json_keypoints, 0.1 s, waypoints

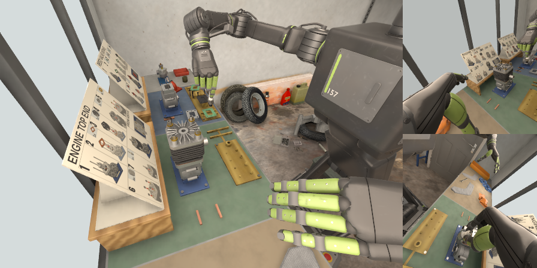R 419 -227 312, -1 0 -100, 9 100 0, 0, tips 15 36 124, 16 57 125, 7 45 63, -10 43 56, -22 41 51. L 411 230 359, 4 -51 -86, -88 38 -27, 96, tips 7 30 114, 22 -117 119, 4 -118 124, -14 -119 117, -38 -123 85. Base. Camera 610 320 623, -20 -73 -65, -95 30 -4
{"right": {"points": [419.7, -227.1, 432.4, 418.1, -237.3, 312.4, 420.0, -217.1, 312.4], "thumb": [14.9, 35.6, 124.1], "index": [16.1, 57.0, 125.4], "middle": [6.7, 44.7, 62.8], "ring": [-9.8, 42.9, 55.7], "little": [-21.9, 41.3, 50.7]}, "left": {"points": [405.8, 290.7, 461.9, 359.2, 252.2, 343.1, 461.9, 207.8, 373.9], "thumb": [7.5, 29.9, 113.7], "index": [22.4, -117.0, 119.2], "middle": [4.2, -118.5, 123.6], "ring": [-13.7, -119.5, 116.7], "little": [-37.8, -123.2, 84.9]}, "base": [0.0, 0.0, 0.000]}

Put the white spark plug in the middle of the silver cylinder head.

{"right": {"points": [500.4, -182.2, 446.9, 499.0, -192.6, 326.9, 500.1, -172.1, 326.9], "thumb": [16.8, 50.8, 119.4], "index": [18.6, 42.1, 119.6], "ring": [-9.9, 43.1, 55.4], "little": [-21.5, 41.3, 50.7]}, "left": {"points": [405.4, 289.9, 462.5, 358.6, 251.8, 343.6, 461.7, 208.0, 373.7], "thumb": [8.0, 29.7, 114.1], "index": [22.2, -117.4, 118.9], "ring": [-13.9, -119.9, 116.1], "little": [-37.5, -123.8, 85.0]}, "base": [0.0, -0.1, 0.000]}
